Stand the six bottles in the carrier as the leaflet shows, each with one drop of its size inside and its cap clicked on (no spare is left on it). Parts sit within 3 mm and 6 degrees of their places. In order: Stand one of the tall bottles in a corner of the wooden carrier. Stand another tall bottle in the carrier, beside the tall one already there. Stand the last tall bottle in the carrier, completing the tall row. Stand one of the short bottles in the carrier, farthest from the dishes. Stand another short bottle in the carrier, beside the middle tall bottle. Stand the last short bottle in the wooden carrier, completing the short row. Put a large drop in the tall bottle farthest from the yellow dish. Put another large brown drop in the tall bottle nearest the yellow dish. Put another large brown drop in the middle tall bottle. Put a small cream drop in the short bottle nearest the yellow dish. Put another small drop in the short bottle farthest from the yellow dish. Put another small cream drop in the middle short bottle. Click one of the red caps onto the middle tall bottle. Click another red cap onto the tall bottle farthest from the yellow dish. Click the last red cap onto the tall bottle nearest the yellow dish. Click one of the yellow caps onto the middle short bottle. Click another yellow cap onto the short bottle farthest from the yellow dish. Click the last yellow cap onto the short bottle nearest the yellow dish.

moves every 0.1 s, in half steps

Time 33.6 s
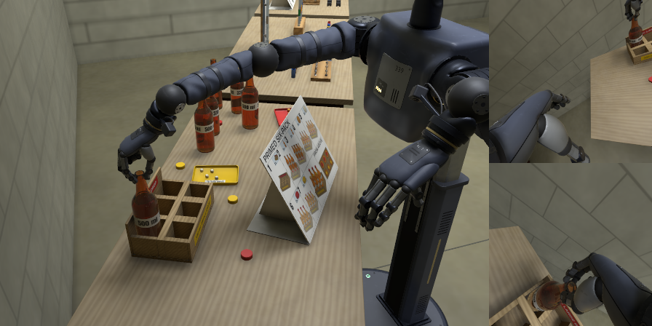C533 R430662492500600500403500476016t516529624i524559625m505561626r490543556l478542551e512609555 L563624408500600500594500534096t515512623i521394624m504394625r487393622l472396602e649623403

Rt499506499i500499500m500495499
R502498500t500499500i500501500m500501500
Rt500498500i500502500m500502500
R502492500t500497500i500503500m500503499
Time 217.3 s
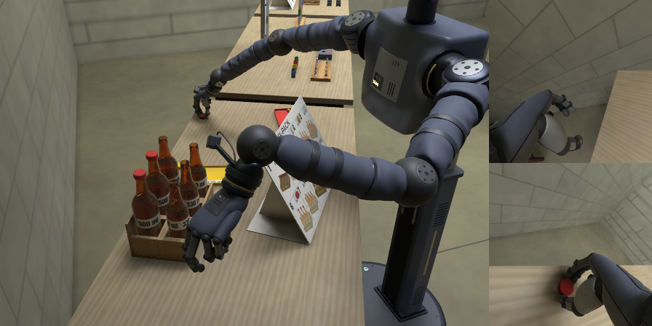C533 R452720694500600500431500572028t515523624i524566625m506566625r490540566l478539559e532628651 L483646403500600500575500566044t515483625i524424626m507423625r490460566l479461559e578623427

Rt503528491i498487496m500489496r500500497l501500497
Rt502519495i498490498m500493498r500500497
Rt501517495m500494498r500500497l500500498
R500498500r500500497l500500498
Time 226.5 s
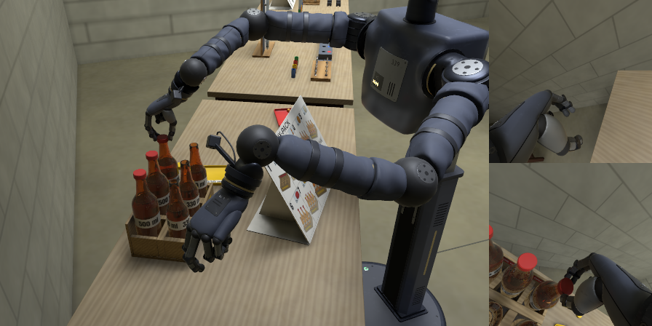C533 R439659539500600500402499518025t515525624i524566626m507564625r490543556l478542550e506598603 L483646403500600500575500566044t515483625i524424626m507423625r490460566l479461559e578623427

hold
Rt503518495
Rt503517496m500494498
Rt502516496i499489497
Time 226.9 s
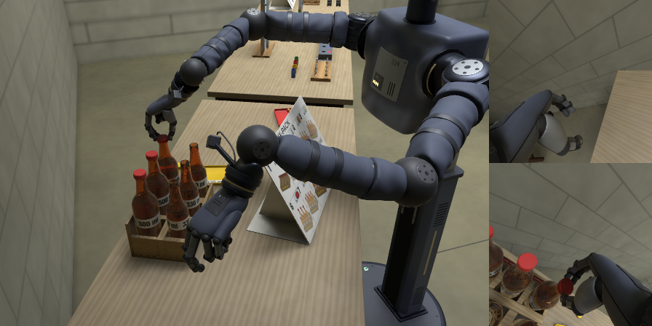C533 R439659539499600500402499518025t515525624i524566626m506564625r490543556l478542550e506598603 L483646403500600500575500566044t515483625i524424626m507423625r490460566l479461559e578623427

Rt502515496m500495498
hold
hold
Rt502514497
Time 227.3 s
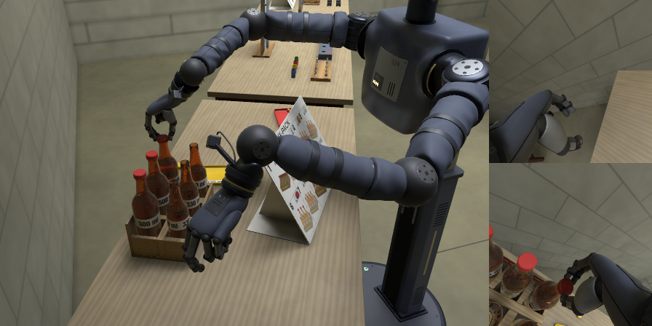C533 R439659539499600500402499518025t515525624i524566626m506564625r490543556l478542550e506598603 L483646403500600500575500566044t515483625i524424626m507423625r490460566l479461559e578623427

Rt502515496
hold
hold
hold
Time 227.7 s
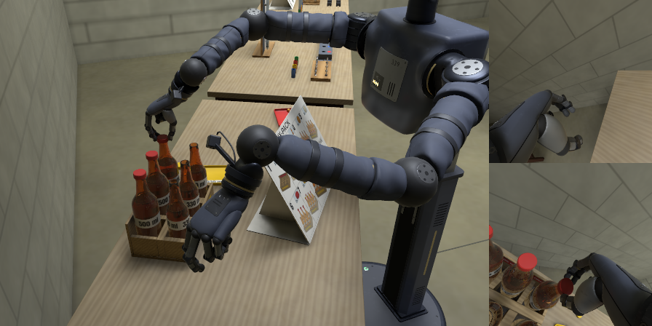C533 R439659539499600500402499518025t515525624i524566626m506564625r490543556l478542550e506598603 L483646403500600500575500566044t515483625i524424626m507423625r490460566l479461559e578623427

hold
Rt502516496
hold
Rm500494498
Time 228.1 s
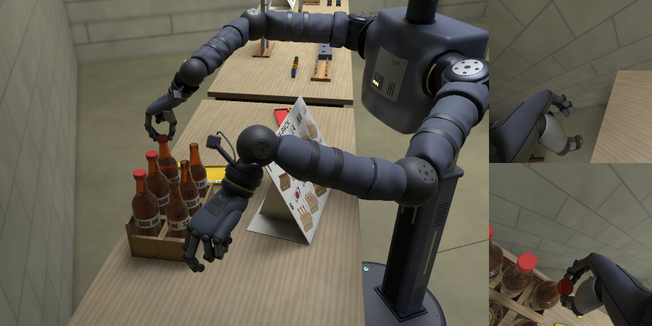C533 R439659539499600500402499518025t515525624i524566626m506564625r490543556l478542550e506598603 L483646403500600500575500566044t515483625i524424626m507423625r490460566l479461559e578623427

hold
hold
hold
hold
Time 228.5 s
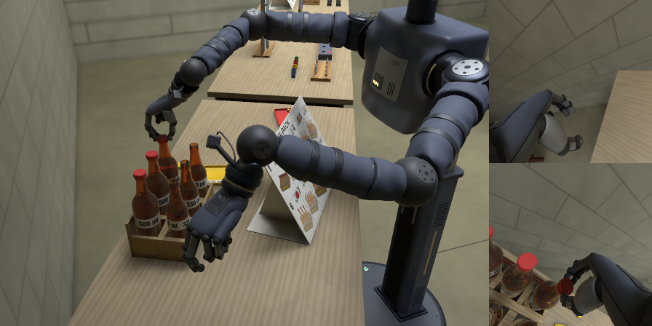C533 R439659539499600500402499518025t515525624i524566626m506564625r490543556l478542550e506598603 L483646403500600500575500566044t515483625i524424626m507423625r490460566l479461559e578623427

hold
hold
hold
hold
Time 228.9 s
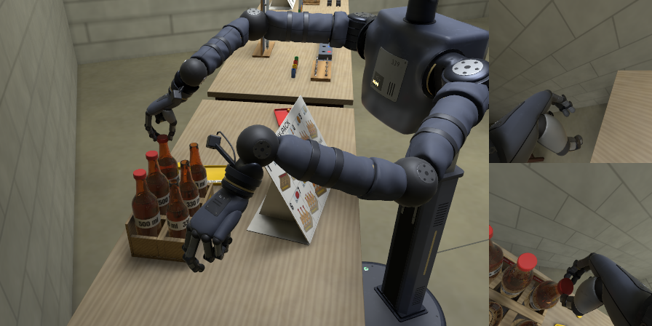C533 R439659539499600500402499518025t515525624i524566626m506564625r490543556l478542550e506598603 L483646403500600500575500566044t515483625i524424626m507423625r490460566l479461559e578623427

hold
hold
R500504500t501508498i499494498m500497499
Rt500501500i500499500m500499500
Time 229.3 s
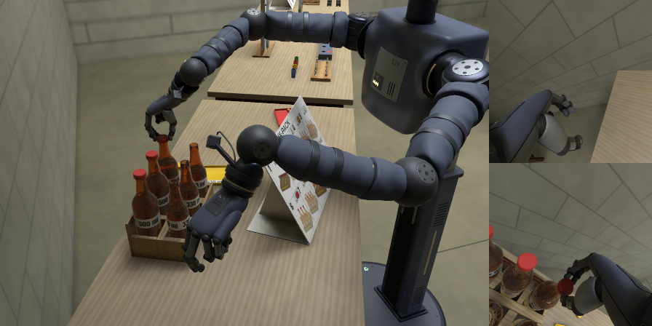C533 R439659539499600500402499518025t515525624i524566626m506564625r490543556l478542550e506598603 L483646403500600500575500566044t515483625i524424626m507423625r490460566l479461559e578623427

Rt500499500i500502500m500502500
R500502500t500498500i500503500m500503500
R500496500t500497500i500504500m500504500
R502486502500498500500t500493500i500508500m500509500r500499502l500499501
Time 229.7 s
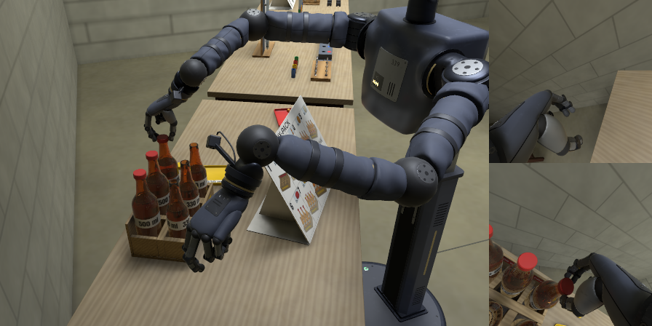C533 R439659539500600500402500518031t514522624i525569626m506567625r490543556l478542550e506598603 L483646403500600500575500566044t515483625i524424626m507423625r490460566l479461559e578623427

R504470511500494500500t500486500i499515500m500517500r500496504l500499503e504478519
R505458526500488500500t500479500i499520500m500522500r500499505l501498506
R510452553500476500500t501476500i499523500m500525500r500499503l501500504
R517454577498464500500t501485499i500516499r500500502l501500502
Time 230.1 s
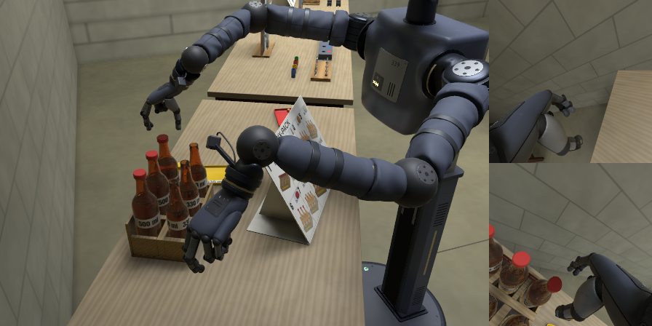C533 R440651545500600501400500508078t515500625i524593626m506592626r490541561l478540555e508594612 L483646403500600500575500566044t515483625i524424626m507423625r490460566l479461559e578623427

R521458596498454500500t500494499r500500502l500500502
R526466605500448500500r500500502e550498626
R537484601500446500500t500499500r500500502e558504618
R551504592500446498500r500500502l500500502
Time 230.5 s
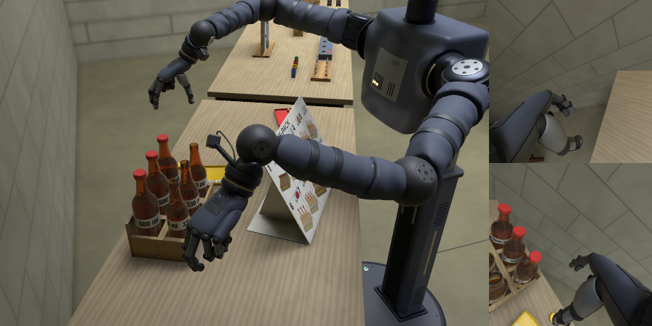C533 R446644567499600500405499470092t515493624i524600625m506600626r490541563l478540557e518593639 L483645403500600500575500566044t515483625i524424626m507423625r490460566l479461559e578623427

R563528580500446498500r500500502
R574546570500446498500r500500502l501500501
R579554565500446498500
R581560563498444498500l501499501
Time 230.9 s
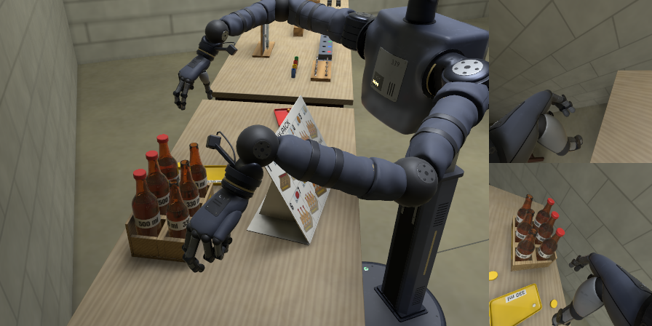C533 R460651581499600500422500438093t515493624i524600625m506601626r490541565l478540559e534600658 L483646403500600500575500566044t515483625i524424626m507423625r490460566l479461559e578623427

R583562564498444500500
R583562564500446500500
R583560564500446498500
R583560564500446498500
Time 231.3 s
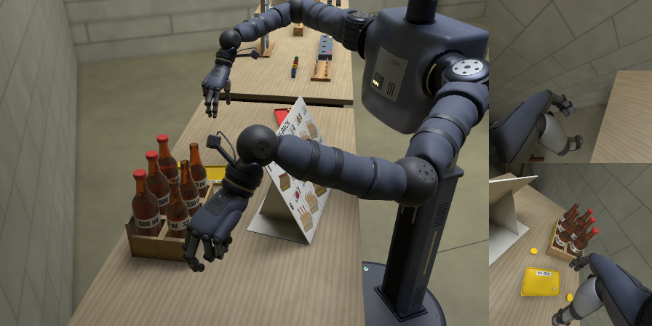C533 R480666597499600500459499409093t515493624i524600625m506601626r490541566l479539560e549604669 L483646403500600500575500566044t515483625i524424626m507423625r490460566l479461559e578623427

R583562564500444498500
R585564564500444498500
R583562564500446498500
R583562564501446496500
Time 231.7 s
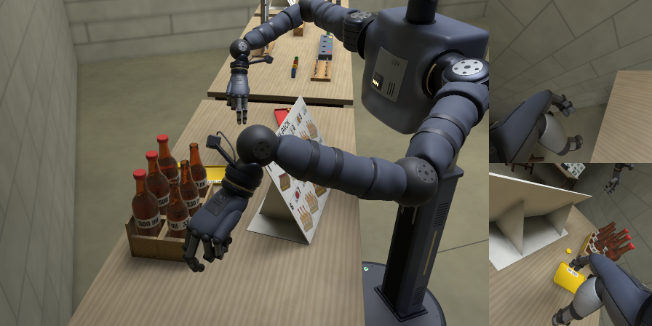C533 R499679611498600500499500400093t515493624i524600625m506601626r490541566l479539560e560605674 L483646403500600500575500566044t515483625i524424626m507423625r490460566l479461559e578623427

R583562564501444496500
R583562564500444498500e519504506
R583562564500446500500e521506506 Le498504502
R583560564502446498500
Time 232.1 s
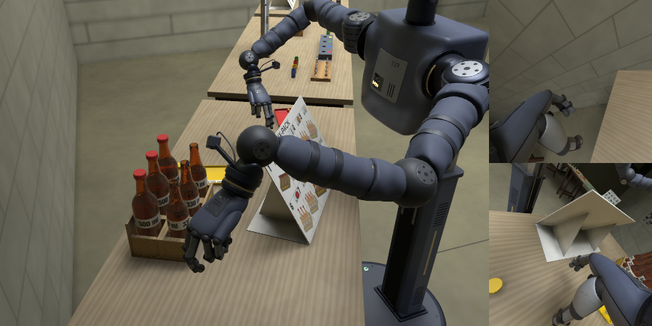C533 R518693625499600499540500408093t515493624i524600625m506601626r490541566l479539560e565605676 L483646403500600500575500566044t515483625i524424626m507423625r490460566l479461559e578624427

R583558564502444498500
R583560564500446498500
R572554555500452500500
R562546547500458500500
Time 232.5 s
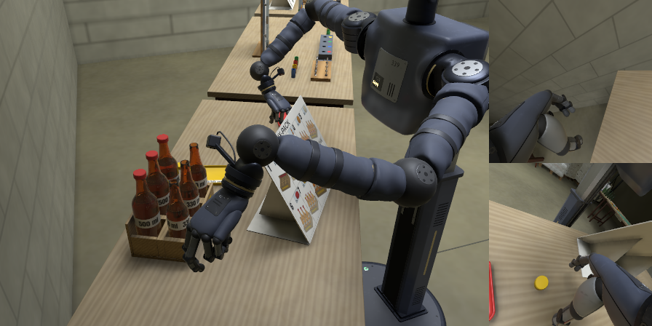C533 R535706639500600499573500432093t515493624i524600625m506601626r490541566l479539560e567605676 L483646403500600500575500566044t515483625i524424626m507423625r490460566l479461559e578624427

R544532533500470500500
R527518520502482500500
R511508508
R504502503500498498500
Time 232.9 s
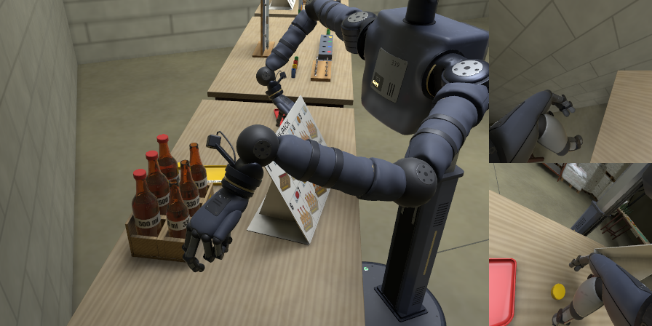C533 R542711644500600500583500444093t515493624i524600625m506601626r490541566l479539560e567604676 L483646403500600500575500566044t515483625i524424626m507423625r490460566l479461559e578624427

R500500500
hold
hold
hold
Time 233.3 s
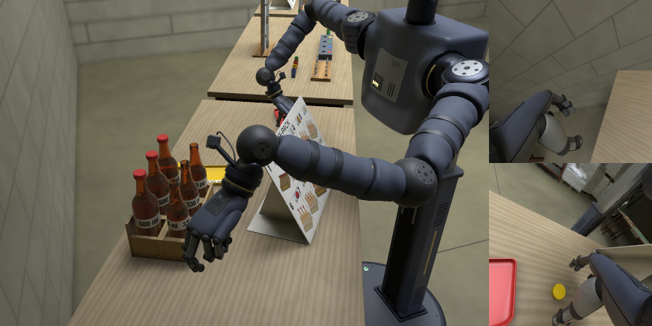C533 R542711644501600500583499444093t515493624i524600625m506601626r490541566l479539560e566605676 L483646403500600500575500566044t515483625i524424626m507423625r490460566l479461559e578624427

hold
R498514500t500506500i500494500m500496499
R498528500t500513500i500487500m500489499
R498536500t500512500i500487500m500488500
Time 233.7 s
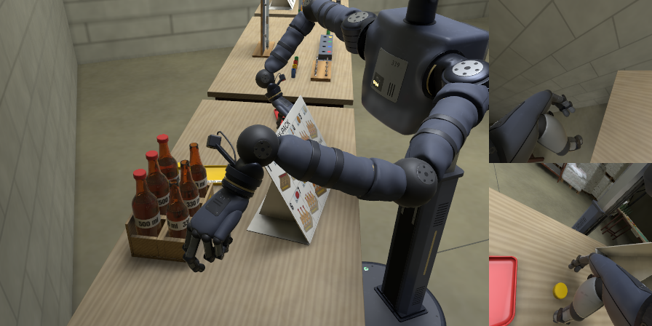C533 R542714644501600500583499444080t515500625i524593625m506595625r490541566l479539560e563606675 L483646403500600500575500566044t515483625i524424626m507423625r490460566l479461559e578624427

R496538499t500511500i500488500m500487501
R498528500t500512500i500487500m500488500
R500514500t500512500i500488500m500488500
R500506500t500510500i500488500m500488500
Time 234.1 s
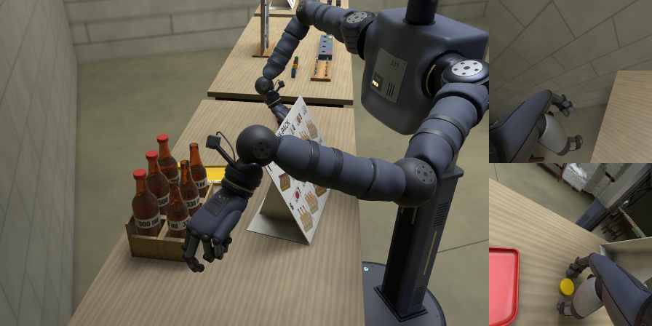C533 R541720644501600500583499444048t515515625i524576625m506579625r490541566l479539560e558608673 L483646403500600500575500566044t515483625i524424626m507423625r490460566l479461559e578624427

Rt500509500i500488500m500488500
Rt500510500i500495500m500489500
Rt500510500i500495500m500495500
Rt500503499m500498499
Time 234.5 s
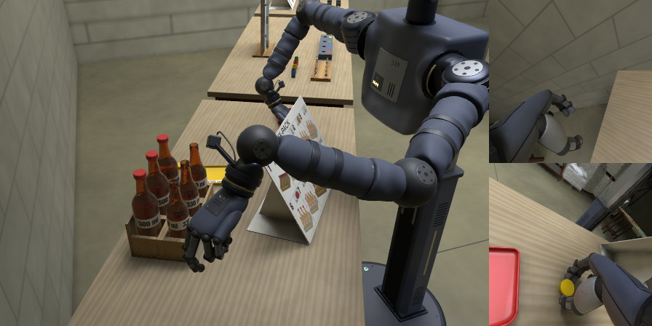C533 R541720644500600500583500444029t515522625i524567625m506567626r490541566l479539560e558608673 L483646403500600500575500566044t515483625i524424626m507423625r490460566l479461559e578624427

Rt501513496i499492498m500494497r500500498l500500498
Rt502523492i498488496m500489495r500500497l500500497
Rt502527491i498487495m500487495r500500497l501500497
Ri498487496r500500497l501501497
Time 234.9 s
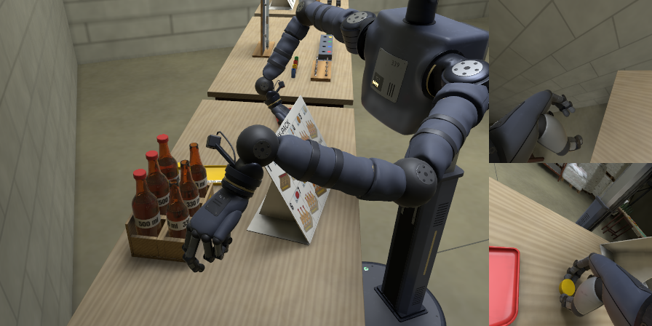C533 R541720644500600500583500444025t515525624i524564625m506566625r490540563l479539557e558608673 L483646403500600500575500566044t515483625i524424626m507423625r490460566l479461559e578624427

Rt502526492i498486496m499486495r500500497
R500496500r500500497l500500498
R500488500r500500497l500500498
R499478496500502500500
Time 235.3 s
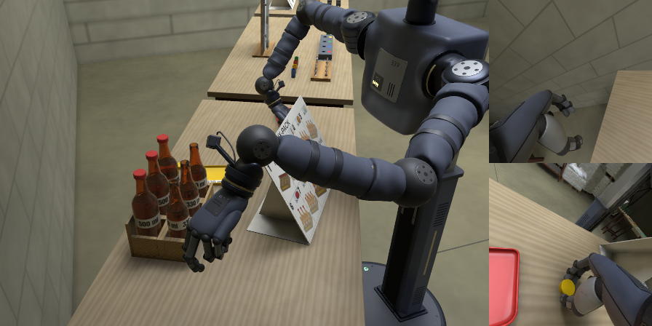C533 R541720644501600500583499444025t515525624i524564625m505565625r490540560l479540554e559608674 L483646403500600500575500566044t515483625i524424626m507423625r490460566l479461559e578624427

R491464484500508500500t503524493i498488496m500489496r500501497l500501498
R478450467500514500500t503523493l500501498
R464442446500524500500t502522493
R454442425500532500500t502522494m500490496r499501499l500501499
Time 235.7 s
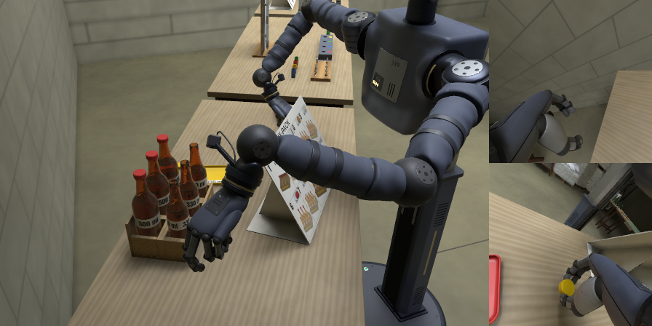C533 R537709637500600500576500435025t515525624i525564625m505565625r490541557l479541552e563605675 L483646403500600500575500566044t515483625i524424626m507423625r490460566l479461559e578624427

R446442414500536500500t502521494i497489496
R441442409500538500500r500502499
R441442407500540500500
R440444404500540500500t503523493i498488496
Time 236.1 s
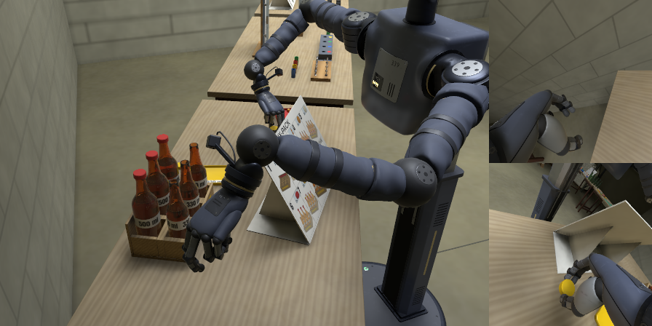C533 R524696617500600500554500416025t515525624i524564625m505565625r490543556l478542551e560606674 L483646403500600500575500566044t515483625i524424626m507423625r490460566l479461559e578624427

R442444405500540500500t503524492m500489495
R442442405498542500500t503525492i498487496m500488495
R441444407498542502500
R442446405500540502500t502526491i498486495e450498476
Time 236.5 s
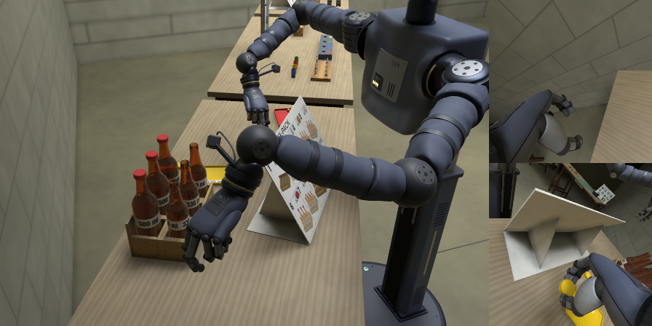C533 R510683595500600500526500403025t516525624i524564625m505565625r490543556l478542551e552607670 L483646403500600500575500566044t515483625i524424626m507423625r490460566l479461559e578624427

R442448403500540500500t502526492e441492470
R440450402500540500500t502525492e437490461
R440450402500542500500e435488456
R441450400500542500500
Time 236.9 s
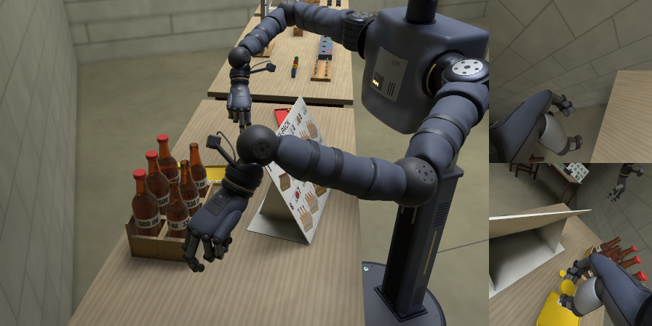C533 R497672573500600500495500400025t515525624i524564625m505565625r490543556l478542551e538605662 L483646403500600500575500566044t515483625i524424626m507423625r490460566l479461559e578624427

R443450401500540502500t502524493i498487496m500489496
R443450401500540502500
R440452402500542502500t501523493i498488496
R438454402500542500500e439470416
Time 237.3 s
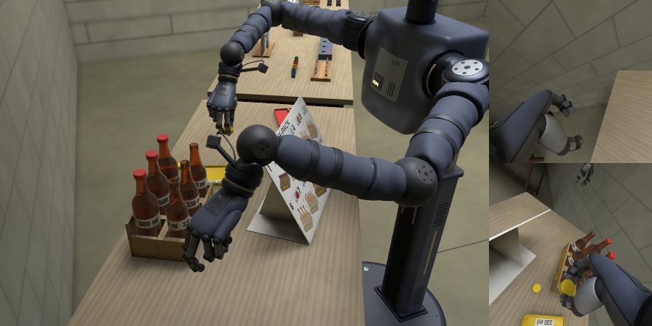C533 R484661551500600500465500406025t515525624i524564625m505565625r490543556l478542551e523600646 L483646403500600500575500566044t515483625i524424626m507423625r490460566l479461559e578624427

R438458402500542500500t502522494m501490496e442466403
R434464401500542502500t502521494e449470398
R430474402500540502500e457476391
R429482406500540502500
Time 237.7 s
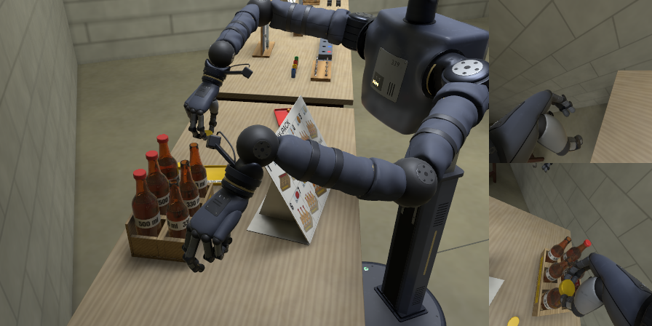C533 R469652529500600499438500422025t514524624i524563625m507565625r490543556l478542551e511594623 L483646403500600500575500566044t515483625i524424626m507423625r490460566l479461559e578624427

R433490417502536502500
R444496434502530502500t503523494m499489496
R460498457500520500500
R478500479500512500500
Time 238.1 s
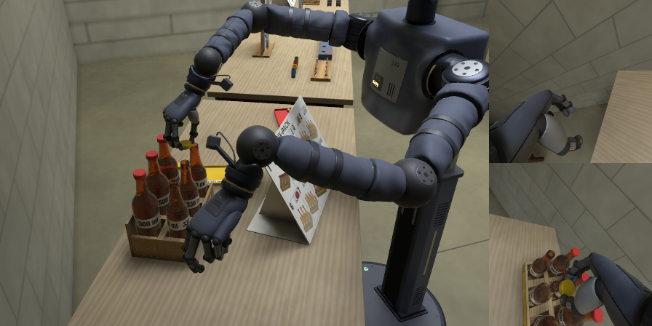C533 R457651513501600500422500437025t515524624i524563625m506565625r490543556l478542551e507593604 L483646403500600500575500566044t515483625i524424626m507423625r490460566l479461559e578624427

R491502494
hold
Rt503521494i498489497m500490496
R500502502
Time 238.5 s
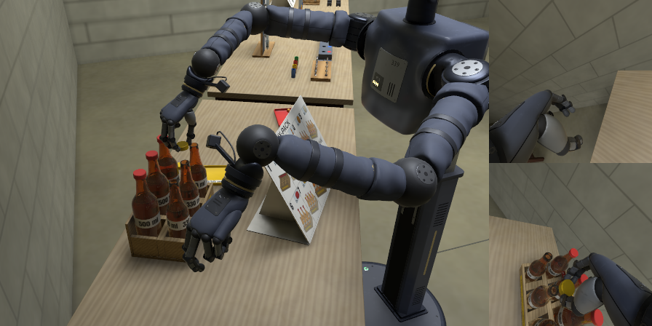C533 R456651513500600500421500439025t515524624i524564625m506565625r490543556l478542551e507593602 L483646403500600500575500566044t515483625i524424626m507423625r490460566l479461559e578624427

hold
Rt502520494
R500500502
hold
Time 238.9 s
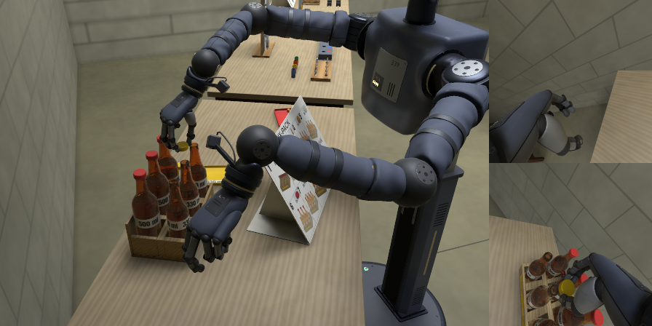C533 R456651513500600500421500439025t515524624i524564625m506565625r490543556l478542551e507593602 L483646403500600500575500566044t515483625i524424626m507423625r490460566l479461559e578624427

Rt502521494
Rt502522494i498488496
hold
hold
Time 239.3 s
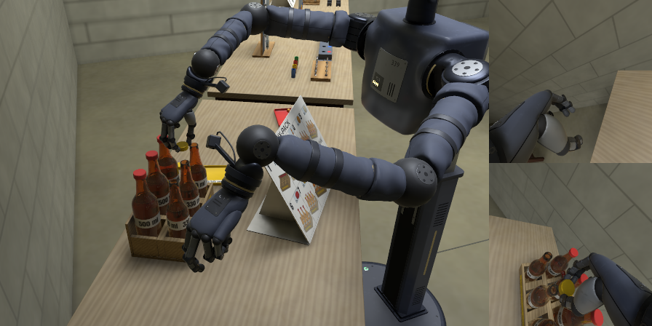C533 R456651513500600500421500439025t515524624i524564625m506565625r490543556l478542551e507593602 L483646403500600500575500566044t515483625i524424626m507423625r490460566l479461559e578624427

hold
hold
R502512498
R503526496
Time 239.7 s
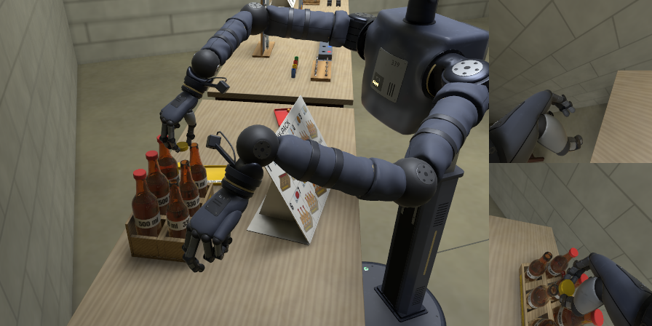C533 R456652513500600500421500439025t515524624i524564625m506565625r490543556l478542551e507594602 L483646403500600500575500566044t515483625i524424626m507423625r490460566l479461559e578624427

R506538493
R506542493e498516491
R503536495e499510494
R500524498
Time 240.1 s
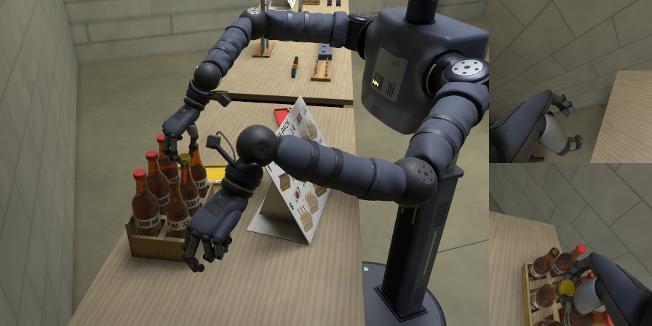C533 R457660511500600500421500439025t515524624i524564625m506565625r490543556l478542551e506597600 L483646403500600500575500566044t515483625i524424626m507423625r490460566l479461559e578624427

R502522500
R500520500
R500516500
R500518502t503523493
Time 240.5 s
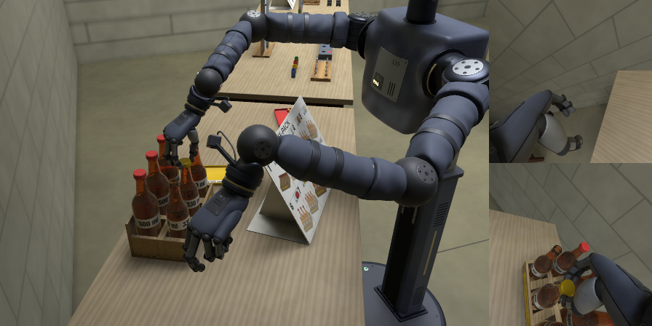C533 R457663511500600499421499439025t515524624i524563625m506565624r490543556l478542551e506599600 L484645403500600500575500566044t515483625i524424626m507423625r490460566l479461559e578624427

Rt503525492i498488496m499489496
R500514502
R500506502t503526492i498487496
R500498502m500489496
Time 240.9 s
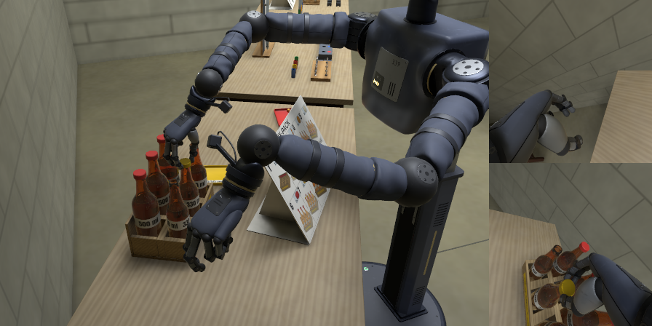C533 R457664511500600499421499439025t516524624i524563625m505564624r490543556l478542551e506599600 L484646403500600500575500566044t515483625i524424626m507423625r490460566l479461559e578624427

R500494502
R500492500
Rt502524493i497487496m500490497
Rt502522494i497488496
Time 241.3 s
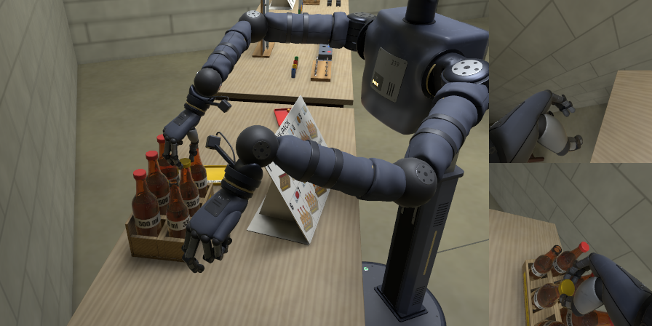C533 R457663511500600500421500439025t516524624i524563625m506565625r490543556l478542551e506599600 L483646403500600500575500566044t515483625i524424626m507423625r490460566l479461559e578624427

Rt502521494i497489496m500491497
Rt502519495m500492497
Rt501518495i499490497
R504494503m500493497
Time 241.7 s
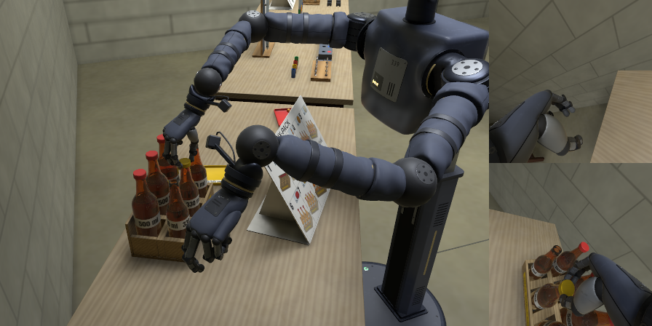C533 R457663511500600500421500439026t516524624i523564625m506565625r490543556l478542551e506599600 L483646403500600500575500566044t515483625i524424626m507423625r490460566l479461559e578624427

R513490509
R516488511m500492497
R511492508t501519495i498489496
R507500504
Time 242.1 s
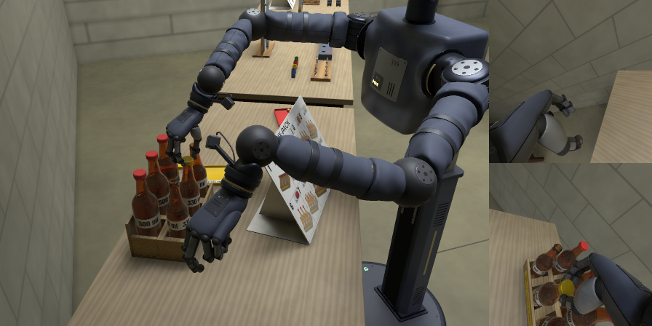C533 R459662513500600500421500439025t516524624i525564625m506565625r490543556l478542551e506598602 L483646403500600500575500566044t515483625i524424626m507423625r490460566l479461559e578624427

R504510501t501520494m500491496
R498512498t502521494
R489510492t502523493i497489496m500490496
R487508491t502526492i497487496m500489496
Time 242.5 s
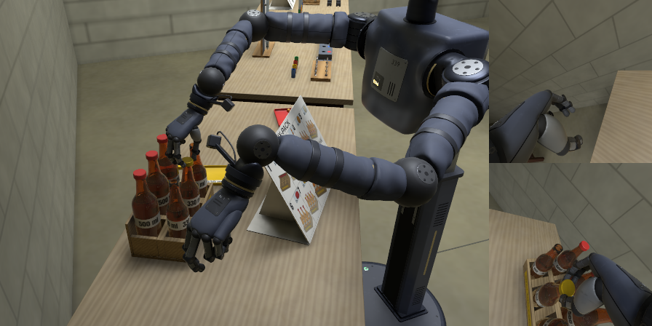C533 R458663512499600499421499439025t515524624i524563625m506565624r490543556l478542551e506599601 L483646403500600500575500566044t515483625i524424626m507423625r490460566l479461559e578624427

R493508494t503527491i497486495e500500490
R498506500m500488495e501494496
Rt503526492
hold
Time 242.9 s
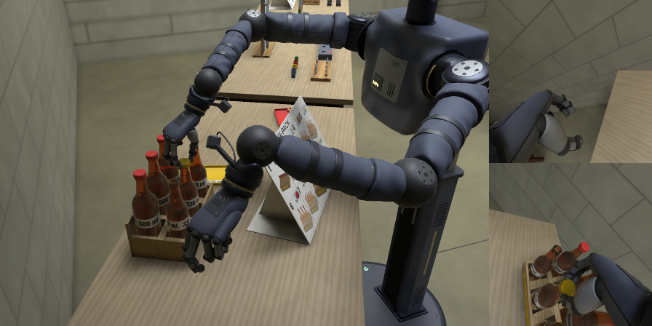C533 R457663511500600500421500439025t515525624i523563625m506565625r490543556l478542551e506598600 L483646403500600500575500566044t515483625i524424626m507423625r490460566l479461559e578624427

hold
Rt502524493i498487496m500489496
hold
Rt502523493
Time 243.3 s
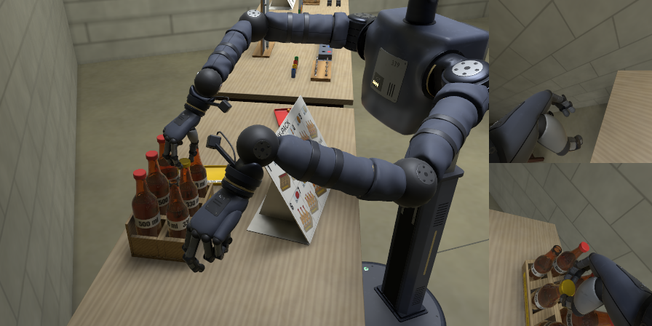C533 R457663511500600500421500439025t515525624i524563625m506565625r490543556l478542551e506598600 L483646403500600500575500566044t515483625i524424626m507423625r490460566l479461559e578624427

Rt502519495i498489497m500491497
Rt501508499i499496499m500496499
R502504500t500499500i500501500m500501500
Rt500499500i500502500m500502500
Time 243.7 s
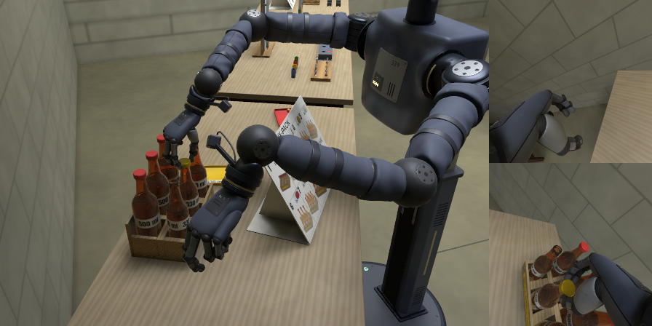C533 R457663511500600500421500439027t515523624i523564625m506566625r490543556l478542551e506598600 L483646403500600500575500566044t515483625i524424626m507423625r490460566l479461559e578624427

Rt500498500i500503500m500503500
R500498502t500496500i500503500m500503500
R500486502t500491500i500512500m500510500r500498504l500499501
R503470505500498500500t500484500i500519500m500519500l501498505
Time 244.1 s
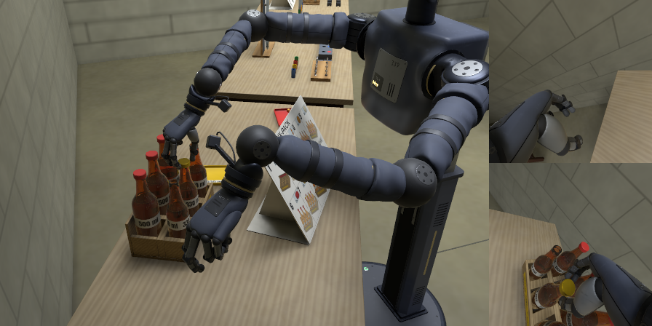C533 R457662511500600500421500439038t515518624i524571626m506572625r490542557l478541551e506598600 L483646403500600500575500566044t515483625i524424626m507423625r490460566l479461559e578624427

R511456508500496500500t500479500i500524500m500523500r500498507l500499504
R525452519500488500500t500480500i500522500m500521500l500499503
R542458537500478500500r500500503l500500502
R564476558500466500500r500500502e515488587
